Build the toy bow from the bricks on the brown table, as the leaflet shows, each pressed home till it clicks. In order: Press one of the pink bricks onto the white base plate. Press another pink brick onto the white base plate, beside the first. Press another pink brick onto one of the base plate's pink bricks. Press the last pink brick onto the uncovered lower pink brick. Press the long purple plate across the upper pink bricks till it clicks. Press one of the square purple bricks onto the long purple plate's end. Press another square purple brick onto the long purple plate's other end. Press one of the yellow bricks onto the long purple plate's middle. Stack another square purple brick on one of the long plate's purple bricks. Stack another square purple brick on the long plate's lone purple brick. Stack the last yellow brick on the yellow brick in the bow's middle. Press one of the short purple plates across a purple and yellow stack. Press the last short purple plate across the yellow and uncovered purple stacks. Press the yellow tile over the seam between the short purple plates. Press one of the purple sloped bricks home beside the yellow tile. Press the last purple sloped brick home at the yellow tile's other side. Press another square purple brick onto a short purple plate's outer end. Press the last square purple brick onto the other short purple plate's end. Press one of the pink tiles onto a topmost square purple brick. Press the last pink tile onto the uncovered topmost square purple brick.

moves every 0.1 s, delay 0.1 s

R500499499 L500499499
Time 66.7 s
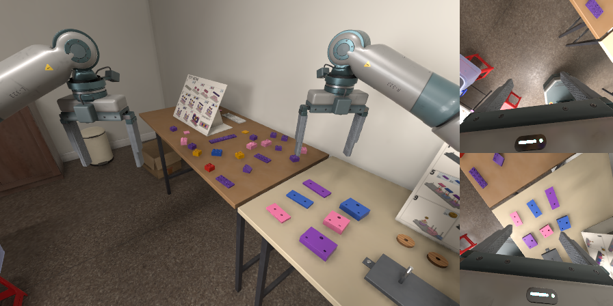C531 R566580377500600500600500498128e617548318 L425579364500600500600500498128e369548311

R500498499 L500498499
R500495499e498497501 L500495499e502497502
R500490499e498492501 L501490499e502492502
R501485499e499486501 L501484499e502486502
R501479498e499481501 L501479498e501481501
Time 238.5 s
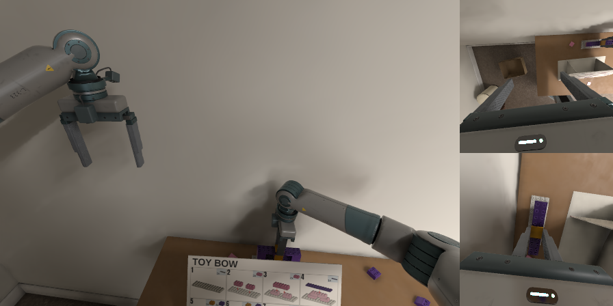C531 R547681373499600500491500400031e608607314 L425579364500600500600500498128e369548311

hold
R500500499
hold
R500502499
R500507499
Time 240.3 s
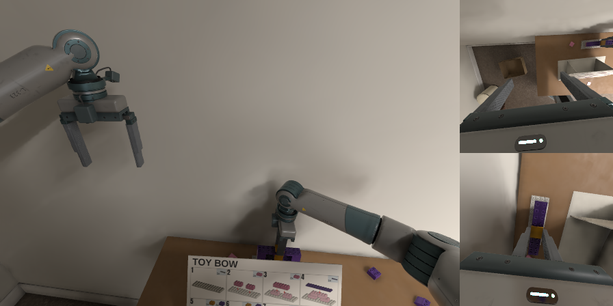C531 R547681373499600500491500400031e608607313 L425579364500600500600500498128e369548311

hold
R500502499
R500508499
R500513499
R500515499
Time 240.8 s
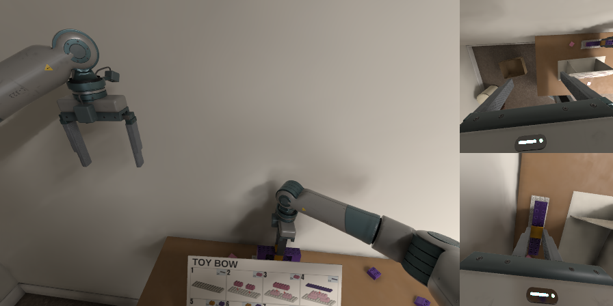C531 R546681373499600500491500400031e608607314 L425579364500600500600500498128e369548311

R501514499
R501511498
R501507498
R501506498
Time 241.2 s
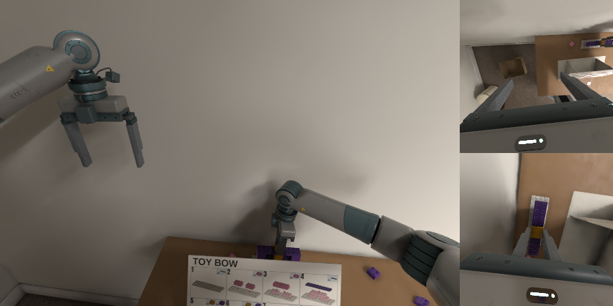C531 R547681374499600500491500400031e608607315 L425579364500600500600500498128e369549312

hold
hold
hold
hold
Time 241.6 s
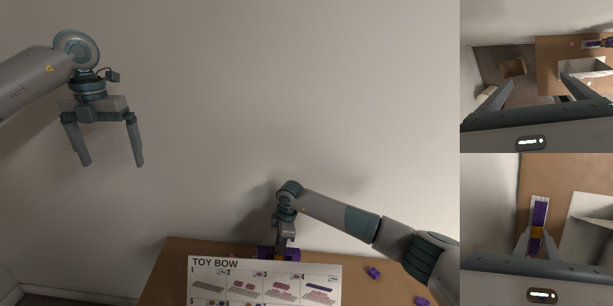C531 R547681373499600500491500400031e608607314 L425579364500600500600500498128e369548311

hold
R500502499
R500498499
hold
R501497499
R501497498
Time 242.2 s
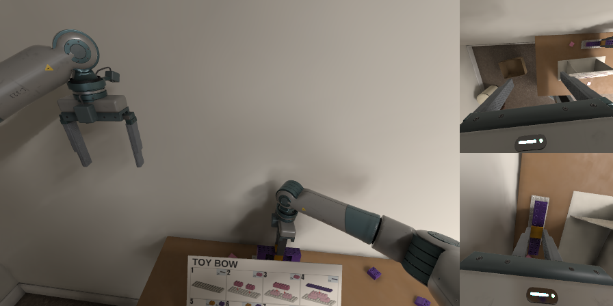C531 R546681373499600500491500400031e608607313 L425579364500600500600500498128e369548310

hold
hold
hold
hold
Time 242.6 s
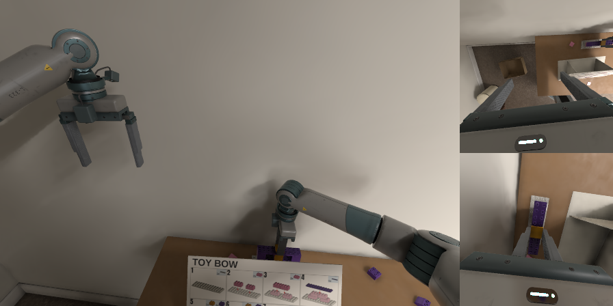C531 R547680372499600500491500400031e609607313 L425579363500600500600500498128e369548310

hold
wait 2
R500500500
R499500500
hold
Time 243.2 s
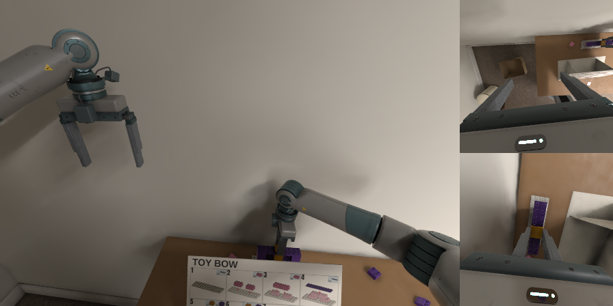C531 R546680373499600500491500400031e609607313 L425579363500600500600500498128e369548310

hold
R500500499
R501502499
R501507499
R501511499
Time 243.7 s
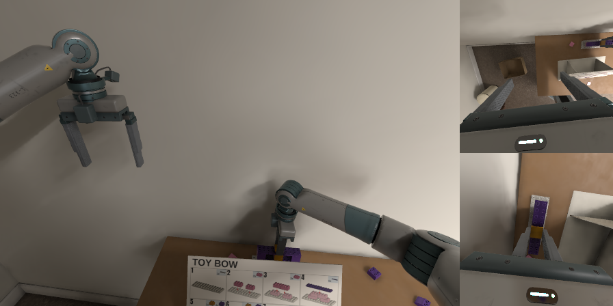C531 R546681373499600500491500400031e608607313 L425579363500600500600500498128e369548310

R501510499
hold
R501505499
R500502499
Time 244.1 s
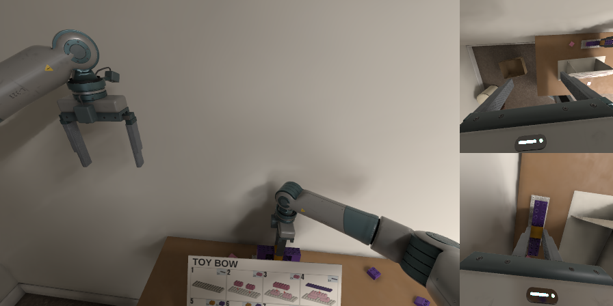C531 R546682373499600500491500400031e608608314 L425579364500600500600500498128e369548311

hold
hold
hold
hold
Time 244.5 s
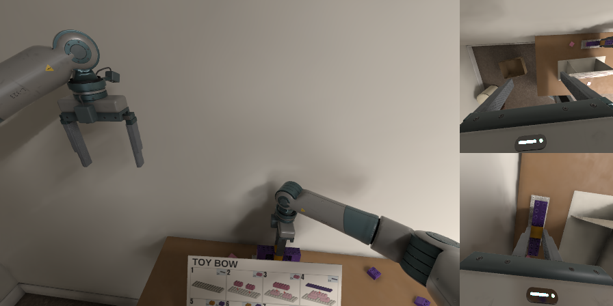C531 R546682373499600500491500400031e608607313 L425579364500600500600500498128e369548311

R501502499500500500515
R501502499500500500511
R500501499
hold
R500494498
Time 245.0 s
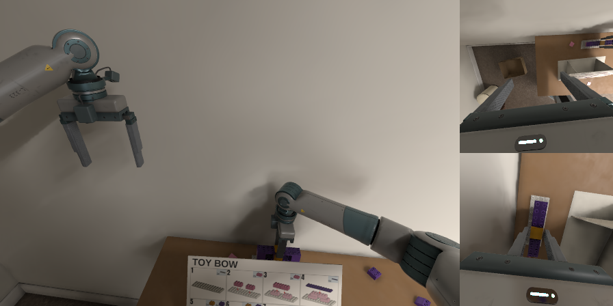C531 R546683373499600500491500400042e608608313 L425579363500600500600500498128e369548310

R500487499
R501484499
hold
R501494499
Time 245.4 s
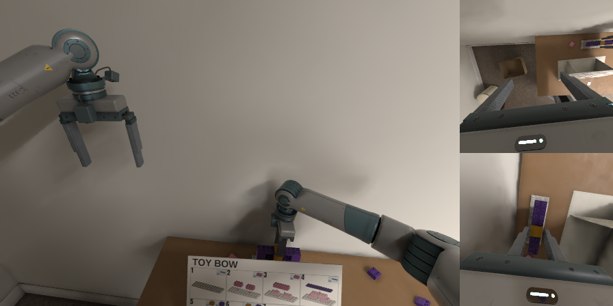C531 R546680373499600500491500400042e608606314 L425579363500600500600500498128e369548310

hold
hold
hold
R501499499500500500465
